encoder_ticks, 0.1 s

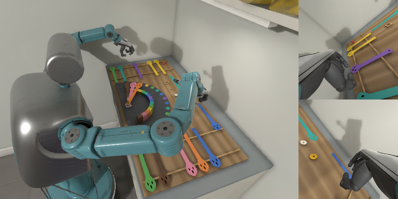R joints 126 42 -98 81 78 -67 43, 704 -249 124, 0 0 -100, 100 0 0, 13, tips 18 27 107, 17 67 108, 6 43 74. L joints 131 68 -101 93 82 -67 28, 630 405 122, 0 0 -100, -100 -1 0, 13, tips 18 -27 106, 17 -67 107, 6 -44 74. Torso joints 123. Base. Camera 154 -647 719, 40 63 -67, 85 -53 1
3476,2520,935,2971,2931,1283,2537,13,18,27,107,17,67,108,6,43,74,3536,2816,904,3103,2986,1291,2361,13,18,-27,106,17,-67,107,6,-44,74,123,0,0,2048

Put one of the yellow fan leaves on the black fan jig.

3476,2522,935,2974,2930,1284,2538,13,17,27,107,17,66,108,6,43,74,3536,2817,905,3104,2986,1290,2361,13,17,-27,107,17,-67,108,6,-44,74,123,-1,-2,1999
